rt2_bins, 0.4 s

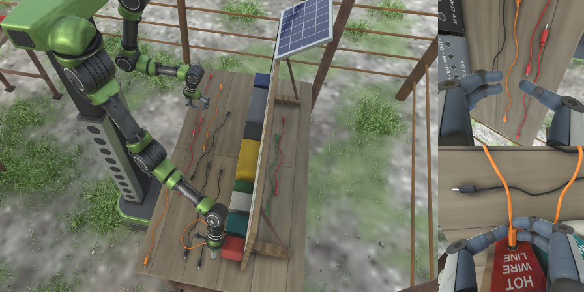R 531 -490 899, -1 11 -99, -5 99 11, 6, tips 0 -11 128, 12 10 130, -12 13 130. L 320 193 972, 38 -3 -92, -92 0 -38, 24, tips 0 21 129, 12 -20 131, -12 -20 130. Base. Camera 612 -872 2248, -10 55 -83, 98 18 0

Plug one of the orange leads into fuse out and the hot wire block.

0 133 127 130 128 128 128 255 128 128 128 128 128 128 128 128 128 128 128 128 128 128 128 205 128 128 128 128 128 128 128 128 128 128 128 128
